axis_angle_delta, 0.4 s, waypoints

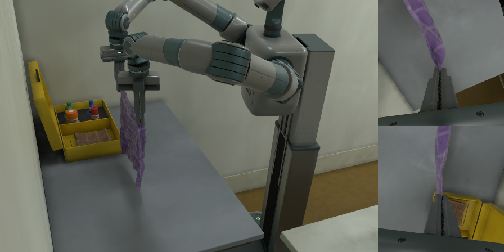R 634 -1 363, 1 0 -100, 97 26 1, 2. L 561 270 369, 0 0 -100, -100 5 0, 2. Base. Camera 572 1495 1045, -12 -86 -49, -99 12 4

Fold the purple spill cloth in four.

right position: 0.0 0.0 0.0; gripper: 0.3
left position: 0.0 0.0 0.0; rotation: 0.04 0.12 -0.99 0.2; gripper: 0.3
base: 0.0 0.1 0.0
